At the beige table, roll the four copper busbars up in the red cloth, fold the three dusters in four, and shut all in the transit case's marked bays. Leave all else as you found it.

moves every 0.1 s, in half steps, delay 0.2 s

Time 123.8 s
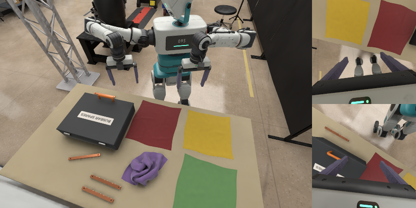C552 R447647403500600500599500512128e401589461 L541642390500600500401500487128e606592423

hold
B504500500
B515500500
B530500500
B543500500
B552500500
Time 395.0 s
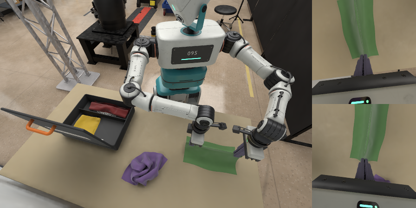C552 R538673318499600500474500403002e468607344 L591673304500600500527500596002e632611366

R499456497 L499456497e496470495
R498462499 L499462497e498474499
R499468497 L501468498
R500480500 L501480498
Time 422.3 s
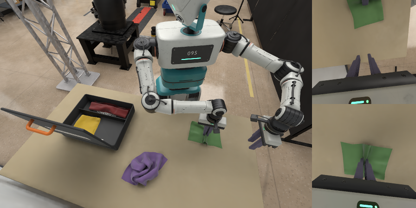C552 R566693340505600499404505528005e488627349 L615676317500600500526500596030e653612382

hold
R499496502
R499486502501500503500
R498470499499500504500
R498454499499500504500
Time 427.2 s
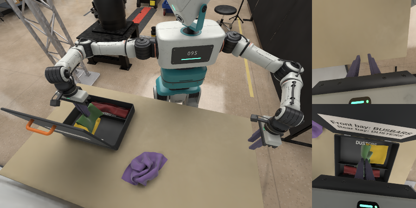C552 R401651349500600500404500527004e398600421 L615676317500600500526500596030e653612382

R468516508e499504509
R481510504
R492506502
hold
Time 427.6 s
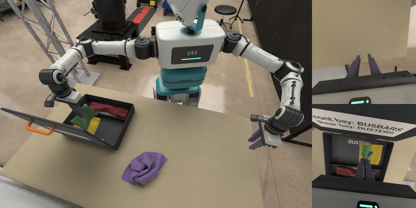C552 R392656351500600500404500527004e398600425 L615676317500600500526500596030e653612382

hold
hold
hold
hold
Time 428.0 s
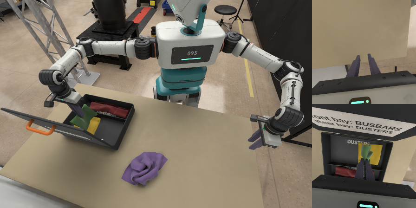C552 R391656351499600500404499527004e398601426 L615676317500600500526500596030e653612382

hold
hold
hold
hold
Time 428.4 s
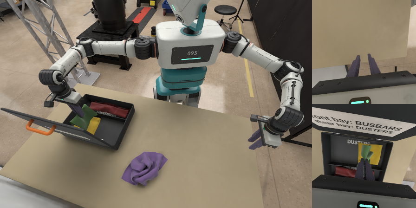C552 R391656351499600500404499527004e398601426 L615676317500600500526500596030e653612382

hold
R500502500
R500506500
R500512500
R502518501
R503524499
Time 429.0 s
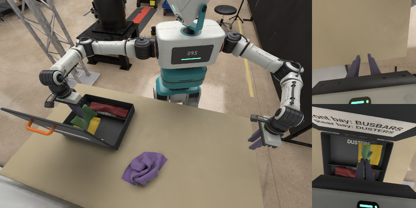C552 R391657351499600500404499527004e398601426 L615676317500600500526500596030e653612382

R506526499
R508526498
R509524497
R515522495
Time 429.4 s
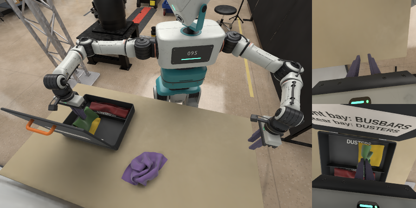C552 R392663351499600500404499527004e398600426 L615676317500600500526500596030e653612382

R520520494
R523518494501500503500
R523518494501500503500
R523518494501500503500
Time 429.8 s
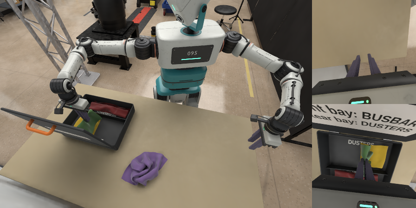C552 R396668350499600500404499527004e398600426 L615676317500600500526500596030e653612382

R523516494501500503500
R523514494502500504500
R522514495501500506500
R523516494501500506500
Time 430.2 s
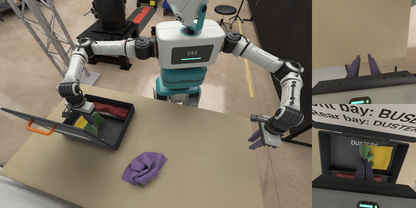C552 R401671349496600501404496527004e398600423 L615676317500600500526500596030e653612382

R523516494501500506500
R523514494501500506500
R523514494503500507500
R523514494503500507500
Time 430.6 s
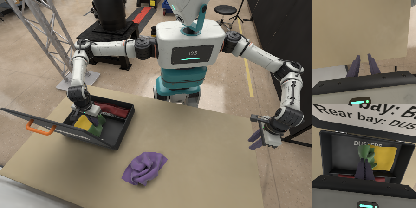C552 R406675347492600502404492527004e398600420 L615676317500600500526500596030e653612382

R523516494502500508500
R520516494502500508500
R520514494502500508500
R522514495502500508500
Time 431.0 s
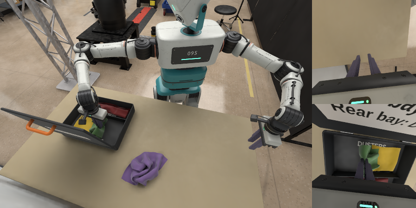C552 R411678346486599504405486527004e398601415 L615676317500600500526500596030e653612382

R523516494503498509500
R520516494503500509500
R520516494502500511500
R522514493502500511500
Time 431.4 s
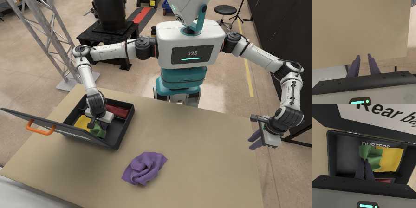C552 R416682344480598506406479526004e399602409 L615676317500600500526500596030e653612382

R522514495502500511500
R520516494502500511500
R520516494504500512500
R520514494504500512500
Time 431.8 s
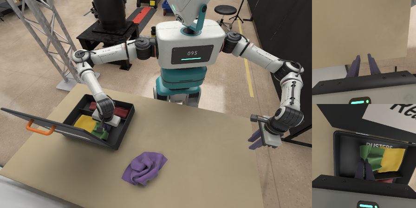C552 R421685343472596507408471526004e401604402 L615676317500600500526500596030e653612382

R518514495503500514500e515504459
R515512495502500511500
R512508496502500508500
R510506499503500507500
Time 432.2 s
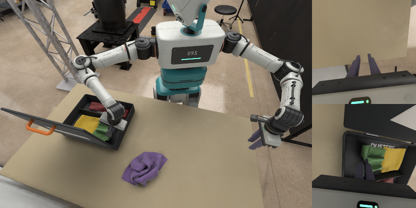C552 R425688342463592510411461525004e404606393 L615676317500600500526500596030e653612382

R506504499
R503502499
hold
hold
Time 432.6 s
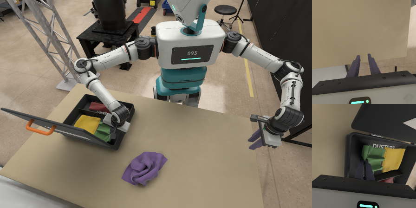C552 R426689341459591511413458525004e406607388 L615676317500600500526500596030e653612382

R500500500500500500510
R500500500500500500505
R501500498500500500512
R503498499
R506492499499500497500
R511486498499500494500
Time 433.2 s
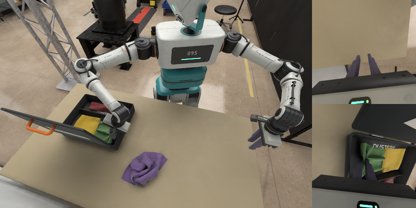C552 R427689341459591511413458525010e406607388 L615676317500600500526500596030e653612382

R515484495498500489500
R518482495495500482500
R519482496494500480500
R520482494492500476500
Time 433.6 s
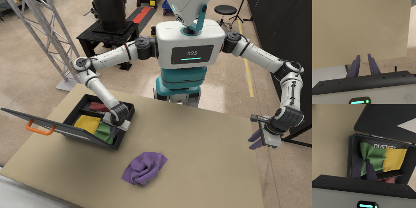C552 R430686341465593509410464525016e405607389 L615676317500600500526500596030e653612382

R516482494493500474500
R509480497496500481500
R503480499497500486500
R503478499498500489500
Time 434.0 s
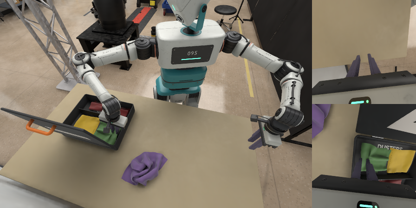C552 R433682340482598504405482527016e402604396 L615676317500600500526500596030e653612382

R503478499498500492500
R500478500498500492500
R500478500497500493500
R499478502499500494500
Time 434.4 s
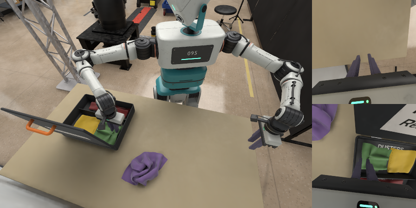C552 R434678339489599503404489527016e401603401 L615676317500600500526500596030e653612382

R498478503499500494500
R496478502
R496482502499500497500
R496486502
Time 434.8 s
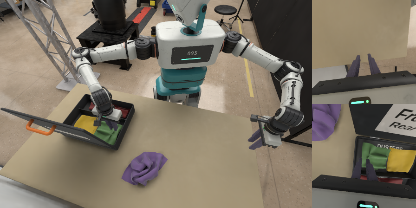C552 R433672340495600501404495527016e400602404 L615676317500600500526500596030e653612382

R494488501501500498500
R497492501
R499496502
hold
